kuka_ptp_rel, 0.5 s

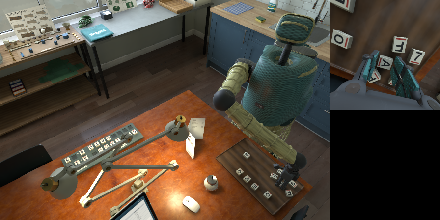R joints 106 -12 67 100 -77 -62 16, 478 339 38, 0 0 -100, -100 2 0, 43. Torso joints 572. Base. Camera 1390 314 1301, -50 -50 -71, -68 73 -3

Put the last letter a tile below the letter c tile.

PTP_REL {A1 -0.50, A2 0.05, A3 0.07, A4 -0.05, A5 -0.51, A6 -0.22, A7 0.16}
